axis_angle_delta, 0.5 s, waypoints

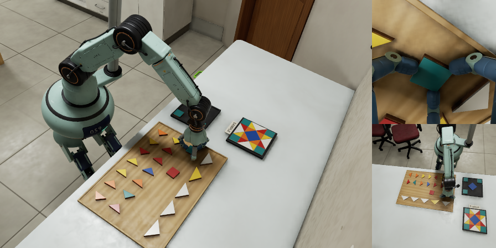R 471 188 9, 0 -1 -100, 96 27 0, 42, tips 0 -30 132, 25 14 132, -25 14 132. Base. Camera 987 -475 1036, -45 53 -72, 70 71 8

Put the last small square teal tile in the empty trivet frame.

position: -0.7 1.6 2.4; gripper: 2.7; thumb: 0.0 0.4 -0.1; index: -0.8 -0.5 -0.4; middle: 0.8 -0.4 -0.4
base: 0.0 0.0 0.0
